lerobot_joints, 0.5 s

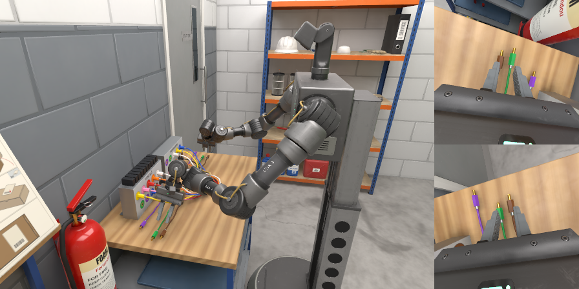R joints 36 22 -43 79 37 -106 83, 603 -361 70, 13 -47 -87, -99 -1 -15, 27. L joints 37 20 -48 80 39 -105 87, 607 323 70, 19 46 -87, 98 -1 21, 27. Torso joints 835. Base. Camera 209 1126 771, 20 -90 -40, -98 -22 0
{"right_j1.pos": 36.1, "right_j2.pos": 21.6, "right_j3.pos": -43.2, "right_j4.pos": 79.1, "right_j5.pos": 37.3, "right_j6.pos": -106.1, "right_j7.pos": 82.8, "right_grip.pos": 24, "left_j1.pos": 37.0, "left_j2.pos": 19.9, "left_j3.pos": -48.0, "left_j4.pos": 80.4, "left_j5.pos": 39.4, "left_j6.pos": -105.4, "left_j7.pos": 87.5, "left_grip.pos": 24, "t1.pos": 835.5, "forward.pos": 0.0, "left.pos": 0.0, "turn_left.pos": 0.0}

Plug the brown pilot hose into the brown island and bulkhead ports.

{"right_j1.pos": 36.2, "right_j2.pos": 20.9, "right_j3.pos": -42.6, "right_j4.pos": 77.4, "right_j5.pos": 37.0, "right_j6.pos": -106.1, "right_j7.pos": 82.3, "right_grip.pos": 24, "left_j1.pos": 37.0, "left_j2.pos": 19.3, "left_j3.pos": -47.6, "left_j4.pos": 78.9, "left_j5.pos": 39.1, "left_j6.pos": -105.4, "left_j7.pos": 87.1, "left_grip.pos": 24, "t1.pos": 835.4, "forward.pos": 0.2, "left.pos": 0.0, "turn_left.pos": 0.0}
